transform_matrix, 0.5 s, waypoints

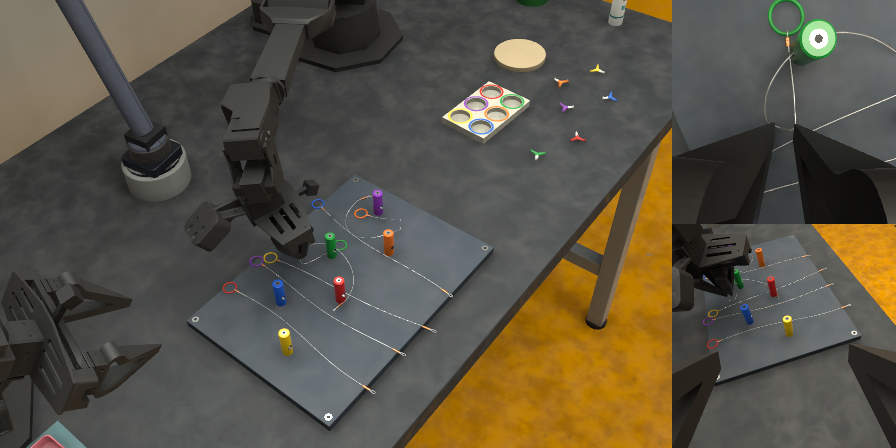R 306 -329 193, 30 76 -58, 91 -40 -6, 66. L 299 -51 28, 14 12 -98, 86 -51 6, 10. Camera 759 -598 819, -40 56 -72, 85 52 -7
right matrix: 0.282 0.913 0.296 0.306 0.514 -0.404 0.757 -0.329 0.810 -0.062 -0.583 0.193; gripper: 0.066
left matrix: 0.492 0.859 0.142 0.299 0.853 -0.509 0.117 -0.051 0.173 0.064 -0.983 0.028; gripper: 0.010

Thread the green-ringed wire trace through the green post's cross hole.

right matrix: 0.282 0.912 0.297 0.306 0.513 -0.405 0.757 -0.329 0.811 -0.061 -0.582 0.193
left matrix: 0.393 0.919 0.043 0.310 0.916 -0.395 0.071 -0.048 0.082 0.012 -0.997 0.013
